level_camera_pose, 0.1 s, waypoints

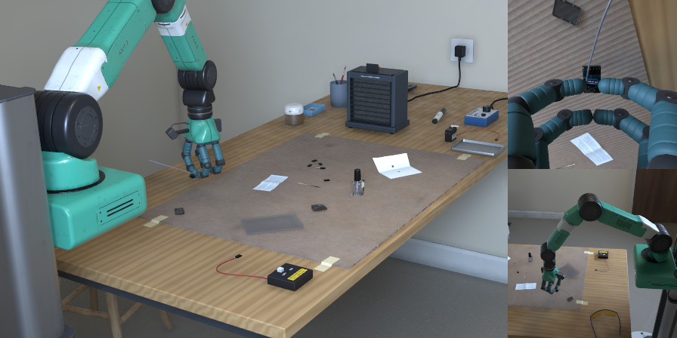R -151 689 1942, 0 100 0, -54 0 84, 12, tips 18 -14 131, 18 14 131, -18 8 128, -18 -8 128. Camera 752, -1 33 94, 100 4 0
R462672736500600500446500584012t500500500i500500500m500500500r500500500

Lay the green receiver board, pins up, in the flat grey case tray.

R459671729500600500490500599000t500503498i500493497r500499500
